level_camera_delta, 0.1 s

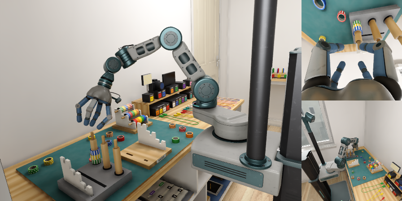R -276 294 818, -39 83 -40, 6 -41 -91, 66, tips 0 -42 157, 43 0 157, 0 42 157, -42 0 157. Base. Camera 1294, -2 26 97, 100 7 0

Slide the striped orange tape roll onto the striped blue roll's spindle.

R496518549502515496501m500500500r500500500 B500500500
